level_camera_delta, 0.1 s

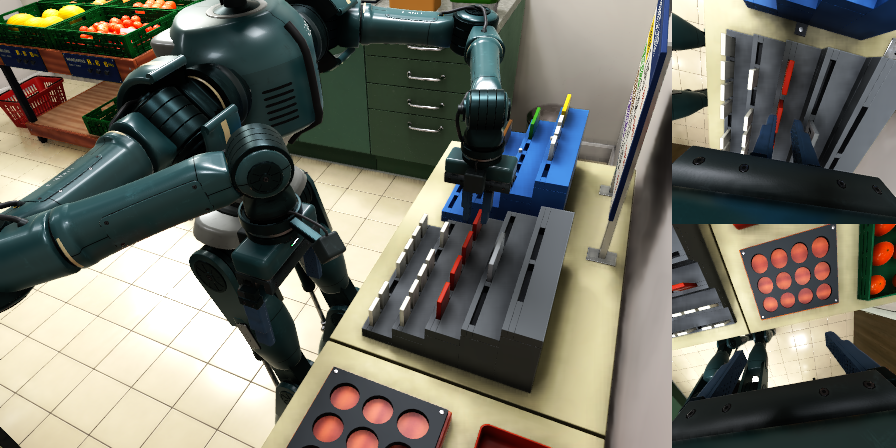R -104 473 436, 0 100 0, -45 0 -89, 110. L 199 589 724, 0 100 0, 89 0 -46, 22. Base. Camera 756, -6 63 78, 100 10 0

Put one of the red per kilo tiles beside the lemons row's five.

R500500500 L487535487500500500500
